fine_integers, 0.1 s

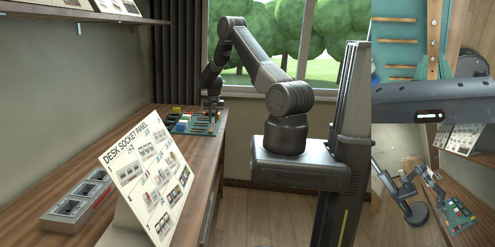R 374 -527 52, 0 0 -100, -99 -12 0, 20. Base. Camera 214 969 541, 20 -93 -32, -98 -21 0
37399,-52708,5207,-23526,20784,13,1966,0,0,0

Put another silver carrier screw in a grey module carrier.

37444,-52681,5227,-23547,20786,-27,1966,4,1,-1
